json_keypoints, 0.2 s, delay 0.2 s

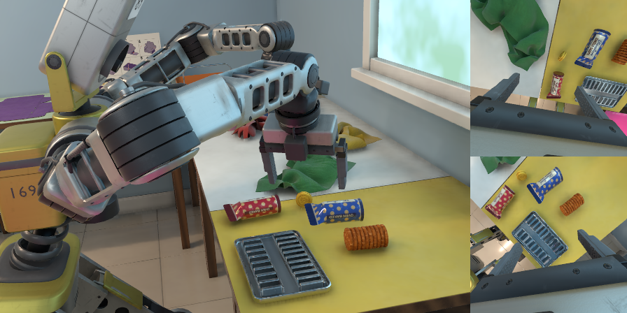R 423 -195 178, 17 29 -94, 87 -50 0, 110. L 448 80 177, 0 0 -100, 0 -100 0, 110. Base. Camera 194 -941 514, 13 93 -35, 98 -17 -7
{"right": {"points": [401.9, -230.2, 290.6, 366.3, -162.6, 177.6, 478.8, -227.7, 177.9]}, "left": {"points": [448.0, 79.9, 296.9, 448.0, 14.7, 177.1, 448.0, 144.7, 176.8]}, "base": [0.0, 0.0, 0.000]}

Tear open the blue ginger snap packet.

{"right": {"points": [415.3, -215.7, 285.7, 399.4, -158.9, 171.9, 473.5, -209.9, 171.7]}, "left": {"points": [448.1, 80.1, 296.9, 448.1, 14.9, 177.0, 448.1, 144.9, 176.8]}}
